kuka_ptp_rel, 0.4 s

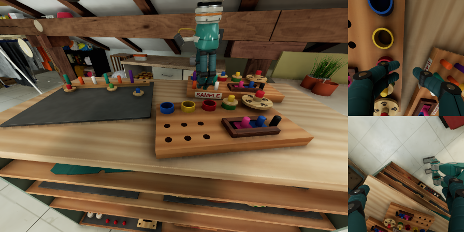R joints 94 89 -50 117 115 -106 -112, 360 -294 335, 0 1 -100, -98 21 0, 126, tips 0 -75 146, 12 74 147, -12 74 147. L joints 69 65 -55 102 -102 89 101, 494 272 106, 10 3 -99, 61 78 8, 23, tips 0 20 146, 12 -19 147, -12 -20 147. Torso joints 472. Base. Head 46 36. Camera 169 63 239, 56 58 -59, 72 -70 0

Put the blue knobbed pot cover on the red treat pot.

R: PTP_REL {A1 -0.09, A2 -0.10, A3 -0.09, A4 -0.03, A5 -0.07, A6 0.05, A7 0.01}
L: PTP_REL {A1 -7.54, A2 13.36, A3 1.56, A4 2.54, A5 5.90, A6 -6.12, A7 -9.83}
